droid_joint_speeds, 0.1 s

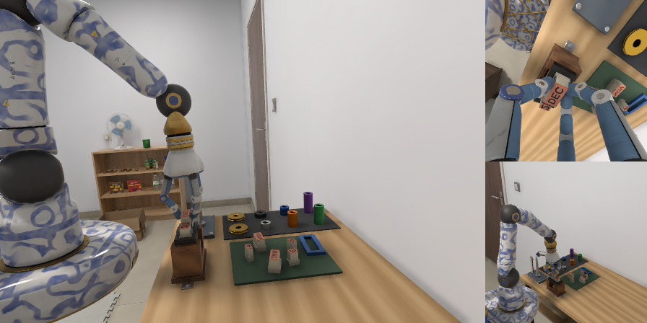R joints 58 2 60 133 -4 43 7, 375 1 127, 5 -1 -100, 100 -4 6, 14, tips 0 -28 148, 6 4 146, -8 5 147. Torso joints 481. Base. Camera 413 -584 340, 15 97 -18, 99 -16 -6

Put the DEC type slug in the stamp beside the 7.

[-0.03, 0.11, -0.01, 0.00, -0.14, -0.05, 0.12, 1.00, 0.000, 0.012, -0.006, 0.000, 0.000, 0.000, 0.000, 0.000, 0.000, 0.000, 0.000, 0.000, 0.00]
